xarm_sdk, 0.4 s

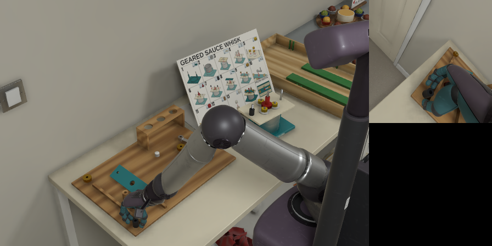R 499 292 32, 0 0 -100, 97 25 0, 31, tips 14 24 124, 24 69 125, 6 70 125, -10 40 66, -21 40 59. Base. Camera -365 906 1248, 57 -55 -62, -70 -71 -1
arm.set_servo_cartesian([499.3, 292.4, 32.3, 179.8, -0.1, 104.8])
arm.set_gripper_position(271)
arm.move_thumb(14.4, 24.0, 124.2)
arm.move_index(24.2, 69.4, 124.9)
arm.move_middle(6.5, 69.8, 124.8)
arm.move_ring(-10.2, 39.8, 66.1)
arm.move_little(-21.4, 39.5, 59.0)
base.move(0.0, 0.0, 0.0)

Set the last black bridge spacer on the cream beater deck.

arm.set_servo_cartesian([499.7, 290.2, 32.4, 179.8, -0.1, 104.8])
arm.set_gripper_position(273)
arm.move_thumb(14.6, 23.5, 124.3)
arm.move_index(24.2, 70.2, 124.9)
arm.move_middle(6.5, 69.7, 124.8)
arm.move_ring(-10.3, 40.1, 65.6)
arm.move_little(-21.1, 39.6, 59.0)
base.move(-0.1, -0.1, 0.0)
